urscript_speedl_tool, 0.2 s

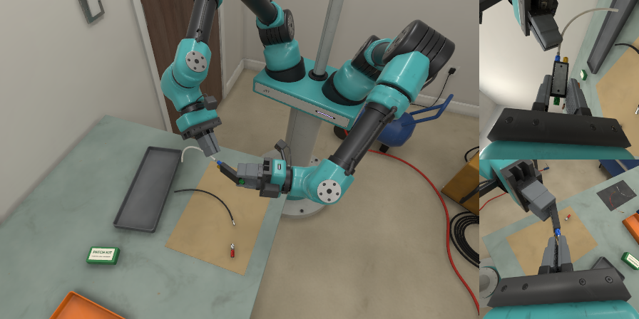R -69 564 489, 42 60 -68, -69 -27 -67, 3. L 8 592 431, -99 -4 10, -5 100 -3, 27. Camera 773, 0 78 63, 100 0 0

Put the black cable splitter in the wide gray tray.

speedl(in_tool([0.007, 0.000, 0.011, -0.01, 0.04, 0.02]), a=5) # right
rq_move(255) # right
speedl(in_tool([0.000, 0.000, 0.000, 0.00, 0.00, 0.00]), a=5) # left
rq_move(254) # left
